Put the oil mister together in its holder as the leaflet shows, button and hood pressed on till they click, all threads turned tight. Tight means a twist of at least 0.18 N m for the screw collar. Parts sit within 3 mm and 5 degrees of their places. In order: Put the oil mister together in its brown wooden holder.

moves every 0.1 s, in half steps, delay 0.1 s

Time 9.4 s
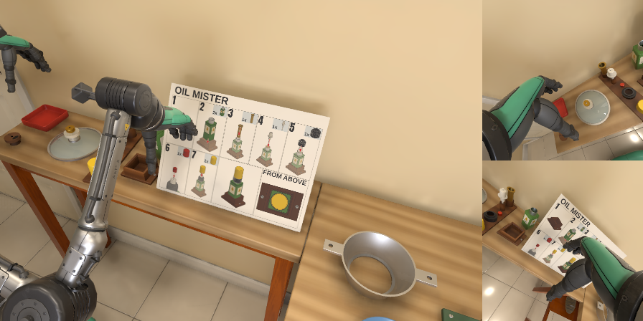C542 R468614384501600500532500595096t515488623i521606624m504606625r487607622l472604602e439623304 L368609448500600500468500405096t515512623i521394624m504394625r487393622l472396602e278580440

hold
B500498500
B500494499
B500487498
R504502499 B500481497
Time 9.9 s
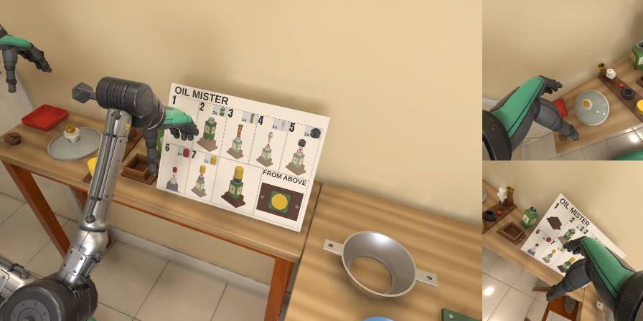C542 R469613383501600500532500595096t515488623i521606624m504606625r487607622l472604602e440623303 L370609448500600500468500405096t515512623i521394624m504394625r487393622l472396602e280580440

B500475496
B499469495
B499463494
B499459493
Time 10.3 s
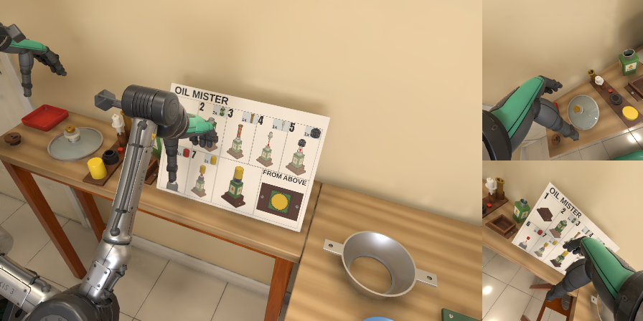C542 R482613377501600500533500594096t515488623i521606624m504606625r487607622l472604602e450623298 L383609443500600500466500406096t515512623i521394624m504394625r487393622l472396602e291580437

B500455493
B500451493
B499448492
B499446491
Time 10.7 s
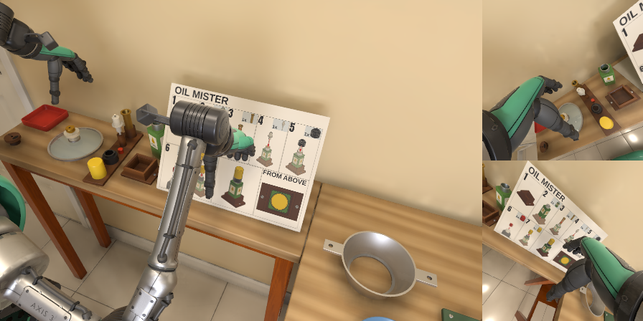C542 R504614365501600500535500593096t515488623i521606624m504606625r487607622l472604602e472623286 L407609434500600500464500407096t515512623i521394624m504394625r487393622l472396602e317580429

B499445491
B499444491
B499444491
B499445491
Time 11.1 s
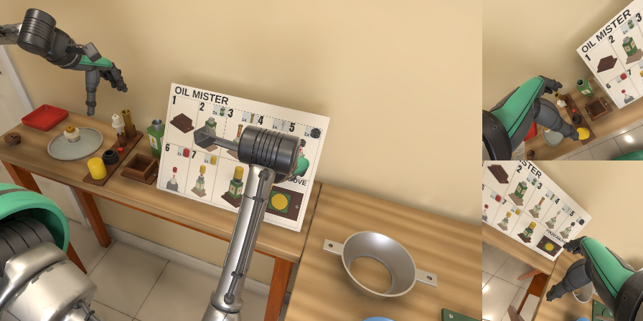C542 R528614351501600500538500592096t515488623i521606624m504606625r487607622l472604602e494623273 L433609423500600500461500408096t515512623i521394624m504394625r487393622l472396602e342580420

B499447492
B499450492
B499453493
B500457493
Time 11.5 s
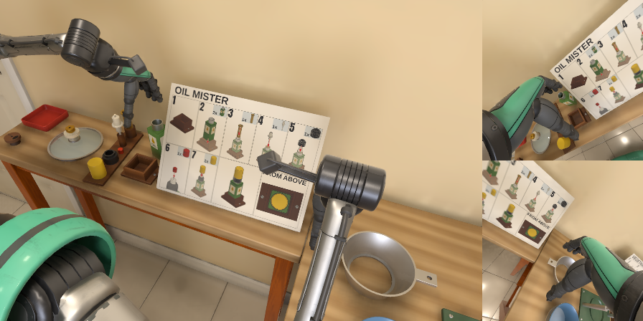C542 R547614340500600500540500592096t515488623i521606624m504606625r487607622l472604602e508623264 L453609413500600500459500409096t515512623i521394624m504394625r487393622l472396602e360580414

B500462494
B500467495
B499472496
B500478496
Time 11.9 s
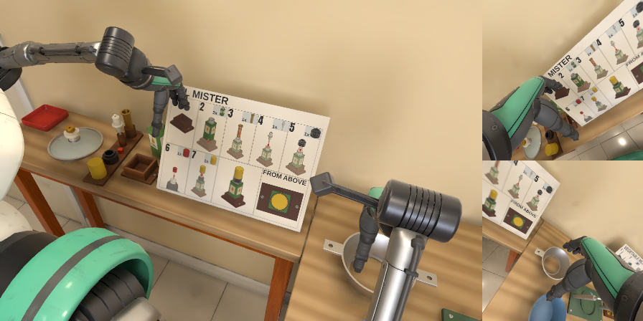C542 R563614330500600500542500591096t515488623i521606624m504606625r487607622l472604602e525623253 L471609405500600500458500409096t515512623i521394624m504394625r487393622l472396602e380580406

B500484497
B500490498
hold
hold
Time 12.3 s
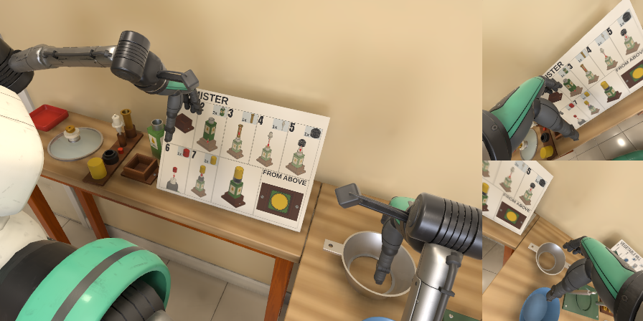C542 R568614327500600500542500591096t515488623i521606624m504606625r487607622l472604602e529623251 L476609402500600501457500410096t515512623i521394624m504394625r487393622l472396602e385580405

hold
hold
hold
hold
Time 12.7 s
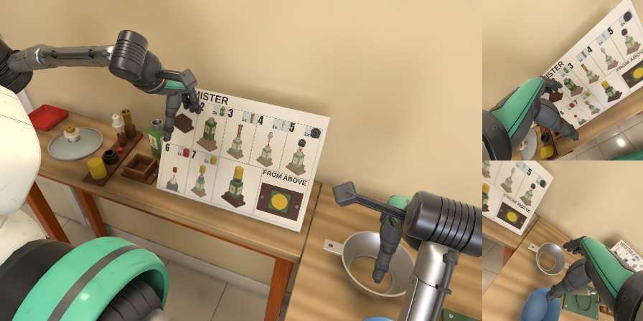C542 R567614327501600500542500591096t515488623i521606624m504606625r487607622l472604602e529623251 L475609403500600500457500410096t515512623i521394624m504394625r487393622l472396602e385580405

E511500
E535499
E567498
E600496
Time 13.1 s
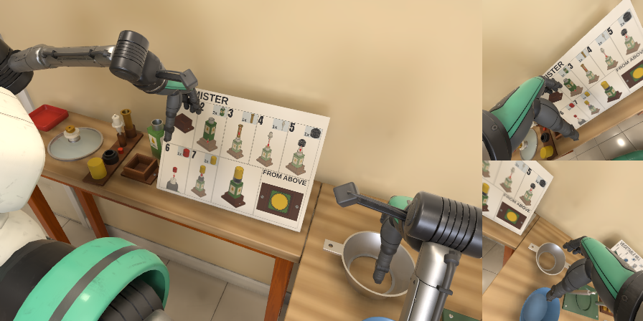C542 R567614327501600500542500591096t515488623i521606624m504606625r487607622l472604602e529623251 L475609403500600500457500410096t515512623i521394624m504394625r487393622l472396602e385580405

E624496
E637495
E635496
E620496
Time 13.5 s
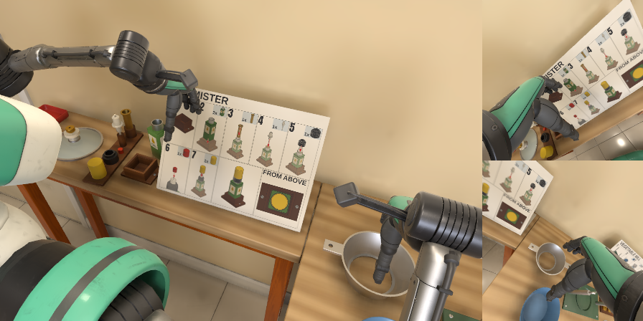C542 R567614327500600500542500591096t515488623i521606624m504606625r487607622l472604602e529623251 L475609403500600500457500410096t515512623i521394624m504394625r487393622l472396602e385580405

E593497
E558498
hold
hold
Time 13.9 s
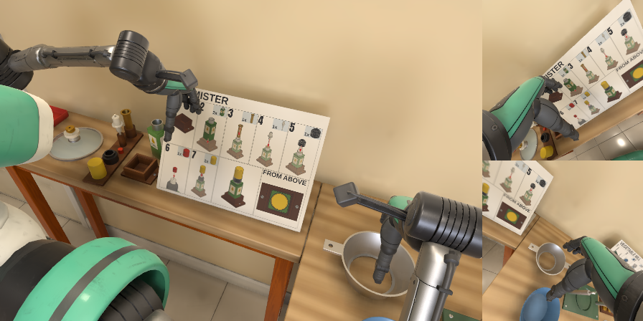C542 R567614327500600500542500591096t515488623i521606624m504606625r487607622l472604602e529623251 L475609403500600500457500410096t515512623i521394624m504394625r487393622l472396602e385580405

hold
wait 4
Lr500501500
Li501500500m501500500r500518501l500506503
Li502500500r501548490l503533506
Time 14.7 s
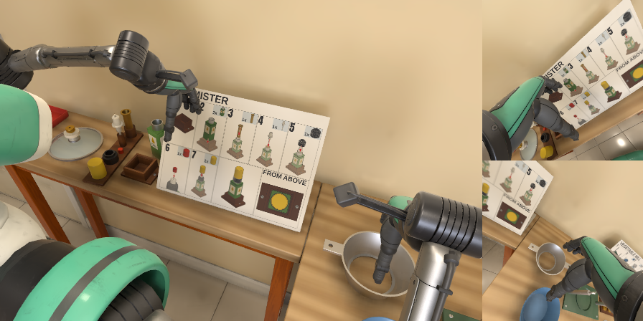C542 R567614327500600500542500591096t515488623i521606624m504606625r487607622l472604602e529623251 L475609403500600500457500410096t515512623i521394624m504394625r488395622l472396602e385580405

Li502500500m502500500r502562461l507559489
Lr502542450l507555460
Lr501516463l502528455
Lr501502482l501505471
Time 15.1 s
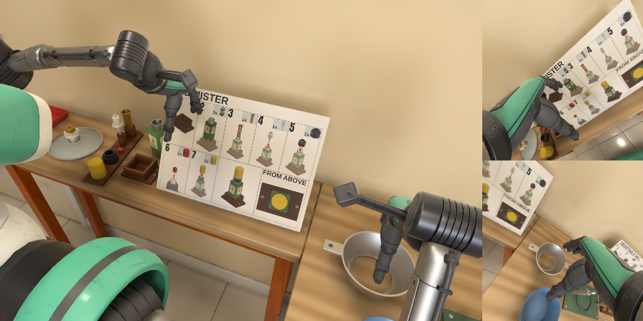C542 R567614327500600500542500591096t515488623i521606624m504606625r487607622l472604602e529623251 L475609403500600500457500410096t515512623i523394624m506394625r490459574l478462571e385580405

hold
L500498500t500498501i501505501m500502500r500500495l501500496
L498486502t500495501i500508501m500505500
L495470506500502500500t500496501i500507501m500505500
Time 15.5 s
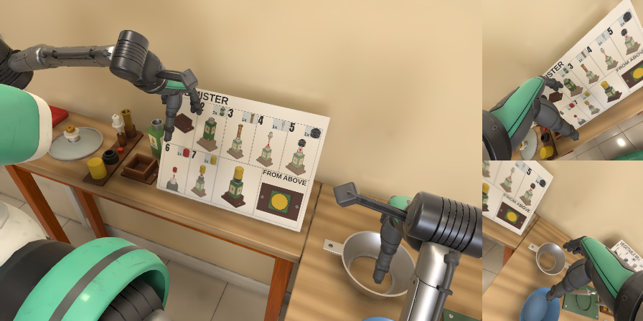C542 R567614327500600500542500591096t515488623i521606624m504606625r487607622l472604602e529623251 L475608403500600500457500410096t515510624i524400625m506396625r490460566l479461560e385580404

L486456523500504500500t500494501i500504500m500505500
L474452544500504500500t500495500m500505500
L459468564500506500500t500495501i500501500m500502500
L448486581500508500500t500487502i500506501m500506501r500499498l500499498
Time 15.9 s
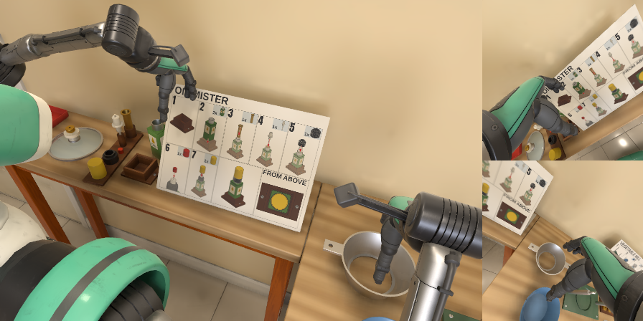C542 R567614327500600500542500591096t515488623i521606624m504606625r487607622l472604602e529623251 L470599411500600501454500411085t515503625i524404625m506402625r490460566l479461559e379579405

L443498589500510500500t500499500i500499500m500502500r500499500l500499500e437516510
L445500589500510500500i500498500l500500501
L445502589500510500500r500500501
L447510587500510500500
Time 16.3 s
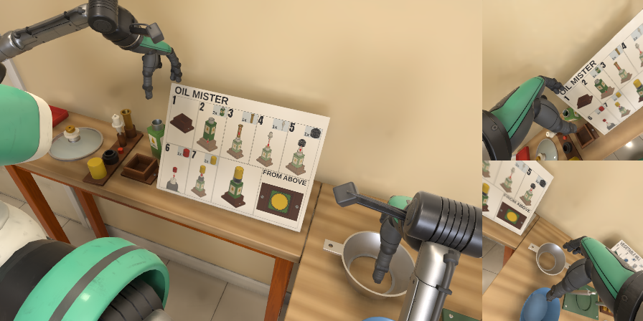C542 R567614327500600500542500591096t515488623i521606624m504606625r487607622l472604602e529623251 L458599431500600500447500415082t515502625i524403626m506404625r490459566l479461560e366583407

L450530581500510500500t500501500
L455550572500510498500
L466572555500508498500e454536499
L478588536502508500500
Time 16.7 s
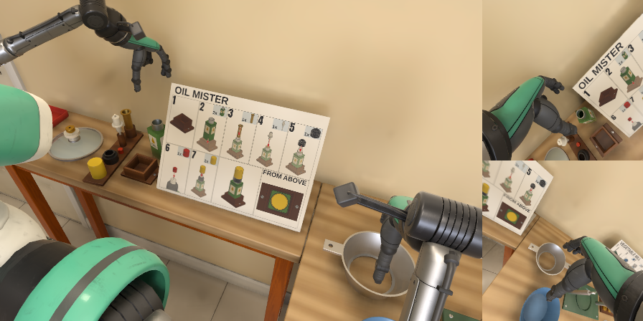C542 R567614327500600500542500591096t515488623i521606624m504606625r487607622l472604602e529623251 L449610447500600500441500419084t515503625i524403626m506404625r490460566l479461560e357591408

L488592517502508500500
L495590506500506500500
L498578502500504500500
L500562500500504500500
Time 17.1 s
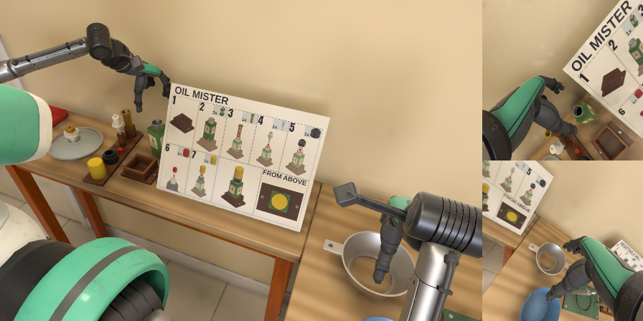C542 R567614327500600500542500591096t515488623i521606624m504606625r487607622l472604602e529623251 L447629449500600500437500422084t515503625i524403626m506404625r490460566l479461560e352599408

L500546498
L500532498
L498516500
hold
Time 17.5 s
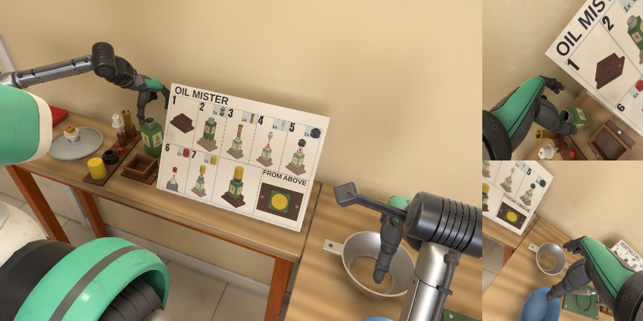C542 R567614327500600500542500591096t515488623i521606624m504606625r487607622l472604602e529623251 L447636449500600500436500423084t515503625i524403626m506404625r490460566l479461560e351602408

hold
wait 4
L496486502
L487478505
L471486509500502500500
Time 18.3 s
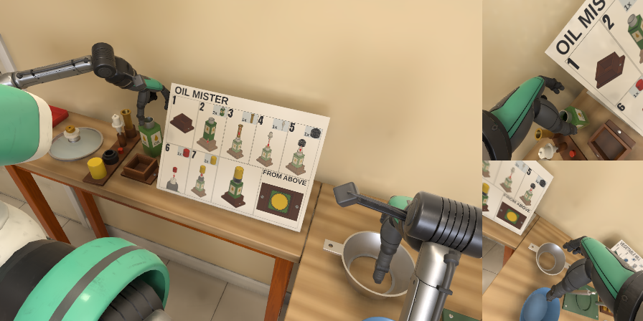C542 R567614327500600500542500591096t515488623i521606624m504606625r487607622l472604602e529623251 L447635449500600500436500423084t515503625i524403626m506404625r490460566l479461560e351602408

L461500512e467496489
L469512509
L485518505
L498516502
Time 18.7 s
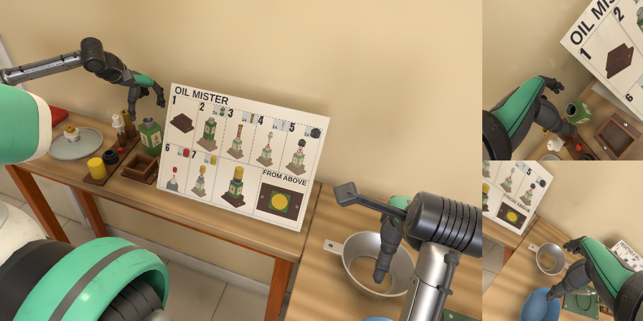C542 R567613327501600500542500591096t515488623i521606624m504606625r487607622l472604602e529623251 L440635451500600500436500423084t515503625i524403626m506404625r490460566l479461560e345601406

hold
hold
L498498500
hold
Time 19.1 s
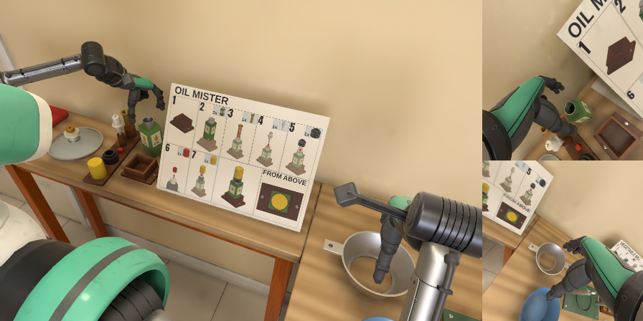C542 R567614327500600500542500591096t515488623i521606624m504606625r487607622l472604602e529623251 L440637451500600500436500423084t515503625i524403626m506404625r490460566l479461560e345602406

hold
hold
L500514500t500496500i500504500m500505500
L498528500
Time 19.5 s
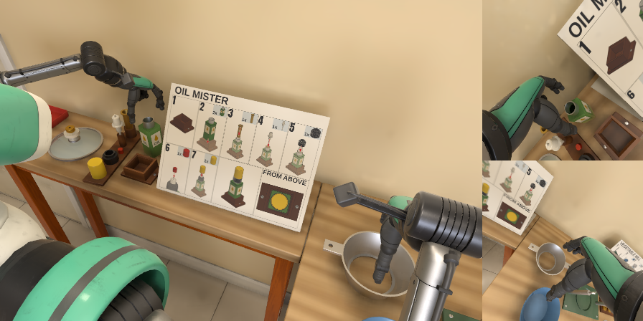C542 R567614327500600500542500591096t515488623i521606624m504606625r487607622l472604602e529623251 L440637452500600500436500423083t515502625i524403626m506404625r490460566l479461560e345602406

L498538500m500505500
L500540500t500497500i500503500m500505500
L500542498t500497500i500503500m500505500
L500542498t500497500i500503500m500505500
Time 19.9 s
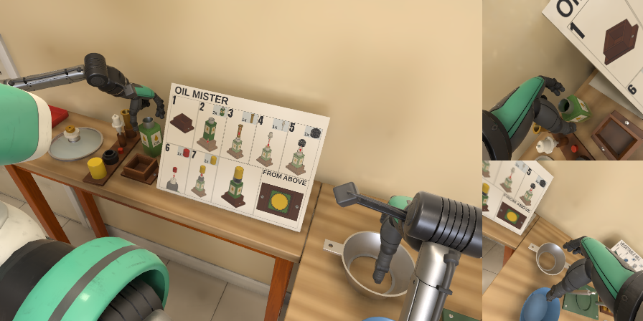C542 R567614327500600500542500591096t515488623i521606624m504606625r487607622l472604602e529623251 L440646451500600500436500423071t515497625i523409626m506412625r490460566l479461560e344606405

L500534500t500497500i500503500m500505500
L498524500t500497500i500503500m500505500
Lt500497500i500503500m500505500
L500502500t500497500i500504500m500505500
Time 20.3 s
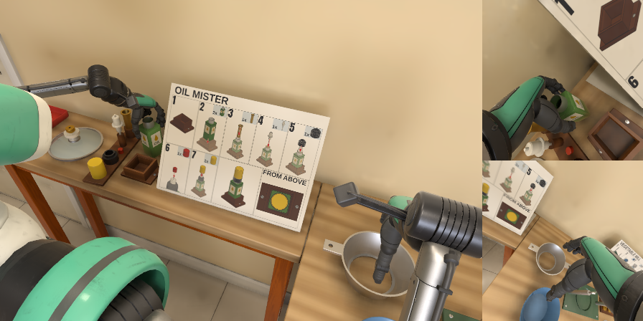C542 R567614327500600500542500591096t515488623i521606624m504606625r487607622l472604602e529623251 L440652451500600500436500423063t515494625i523413626m506418625r490460566l479461560e344608405

Lt500497500m500505500
L500500500500502500500t500496500i500504500m500505500
Li500504500m500505500
Lt500496500i500504500m500499500
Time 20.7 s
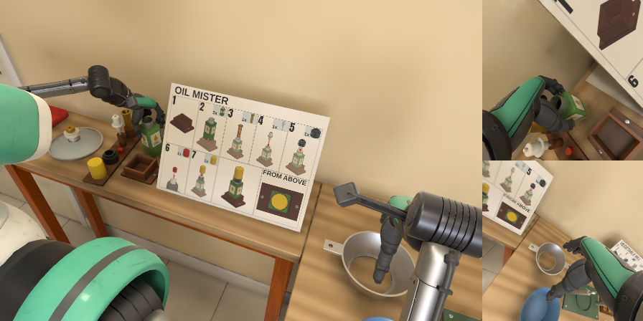C542 R567614327500600500542500591096t515488623i521606624m504606625r487607622l472604602e529623251 L440652452500600500435500424053t515490625i523418626m506424625r490460566l479461560e344608405

Lt500496500i500504500
Lt500496500i500505500
Lt500496500i500505500
Lt500496500i500506500
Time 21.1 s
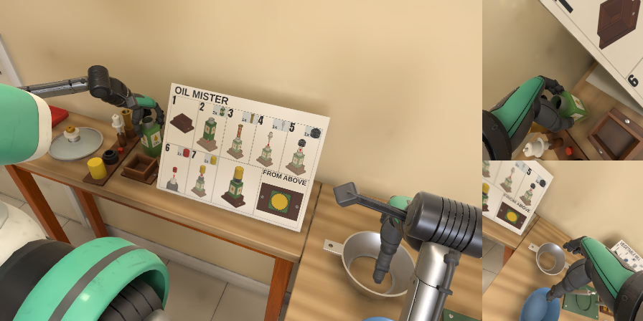C542 R567614327500600500542500591096t515488623i521606624m504606625r487607622l472604602e529623251 L440652452500600500435500424049t515486625i523422626m506422625r490460566l479461560e344608405

Lt500495499i500503499m500503499
Lt501484497i499508498m500508498r500500498l500500498
Lt502474494i499513497m500512497r500500497l501500497
Lt502471493i499515497m500513496r500500497
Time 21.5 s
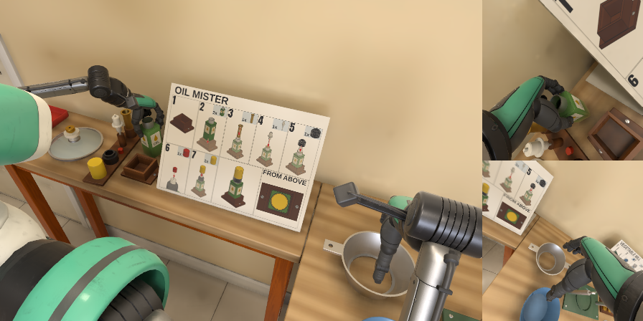C542 R567614327500600500542500591096t515488623i521606624m504606625r487607622l472604602e529623251 L440652452500600500435500424045t515484624i523424625m506424625r490460564l479461558e344608405

Lt502471493i499516497m500514496r500500497l501499497
Lr500500497
Lr500500497l500500498
Lr500500497l500500498
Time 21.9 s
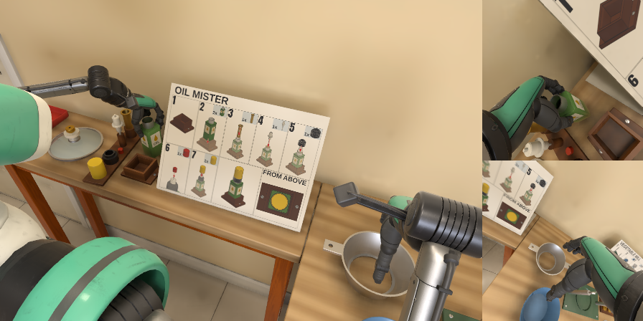C542 R567614327500600500542500591096t515488623i521606624m504606625r487607622l472604602e529623251 L440652452500600500435500424044t515483624i524424625m506424625r490460561l479460555e344608405

hold
Lr500499497l500499498
hold
L500498498
Lt503471493r500499499l500499498
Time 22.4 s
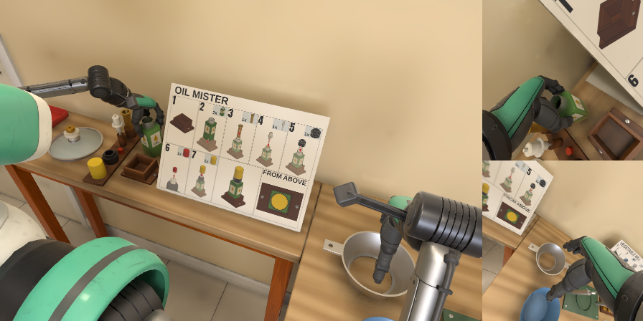C542 R567614327500600500542500591096t515488623i521606624m504606625r487607622l472604602e529623251 L440652451500600500435500424044t515483624i524424625m506424625r490459557l478459552e344608405

hold
L500498500
Lr499499499
hold
L500488500500504500500
L500474498500514500500
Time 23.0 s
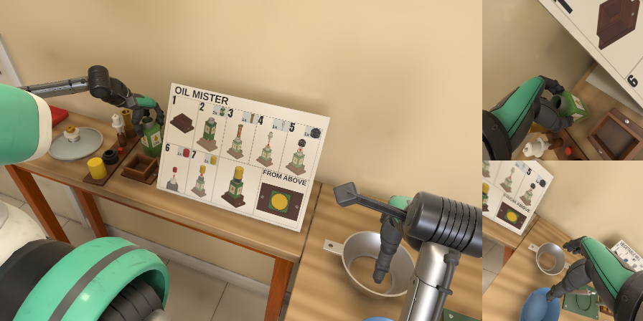C542 R567614327500600500542500591096t515488623i521606624m504606625r487607622l472604602e529623251 L440651451500600500434500425044t515483624i524424625m506424625r489458556l478458551e344608405

L498462498500524500500
L498456496500532500500
L499456492500536498500e492484497
L497460490500538498500
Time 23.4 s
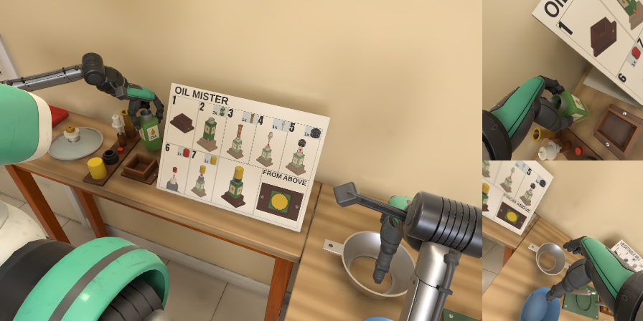C542 R567614327500600500542500591096t515488623i521606624m504606625r487607622l472604602e529623251 L440644451500600500421500438044t515483624i524424625m506424625r489458556l478458551e343606405

L497466488500538500500
L498468484500536500500
L496472480500536500500
L494476477500536500500
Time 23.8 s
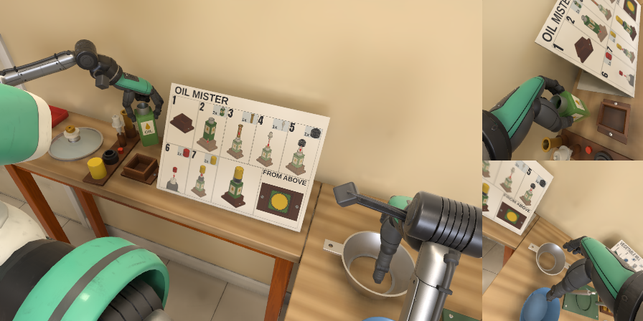C542 R567614327500600500542500591096t515488623i521606624m504606625r487607622l472604602e529623251 L439636447500600501406500466044t515483624i524424625m506424625r489458556l478458551e342604405

L494482475498538500500
L495486471498538500500
L495492469500538500500
L495496467500536500500
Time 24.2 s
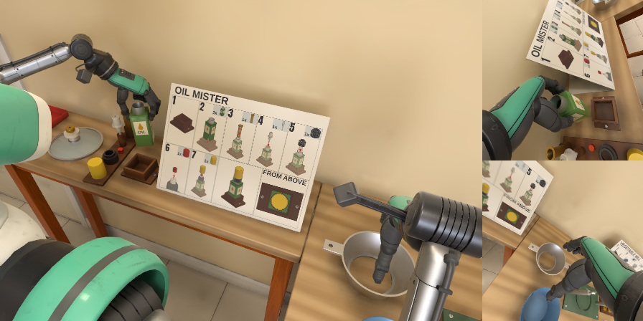C542 R567614327500600500542500591096t515488623i521606624m504606625r487607622l472604602e529623251 L438633441500600501400500494044t515483624i524424625m506424625r489458556l478458551e342605405

L493500465498536500500e500500500
L494500463498538500500
L494506461500536500500t504470492
L494514457500536502500
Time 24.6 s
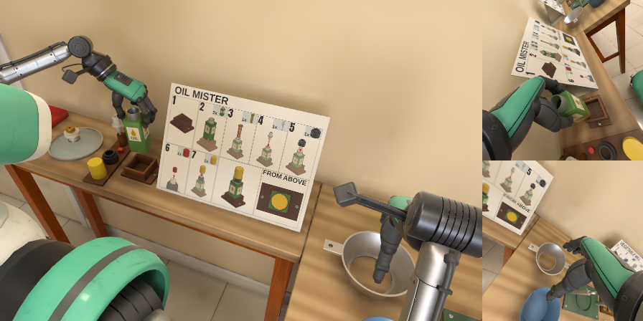C542 R567614327500600500542500591096t515488623i521606624m504606625r487607622l472604602e529623251 L437633434500600500402500519044t516483624i524424625m506424625r489458556l478458551e342605405

L493520465500528500500
L496524480498516500500
L497518492498508500500
L498508496
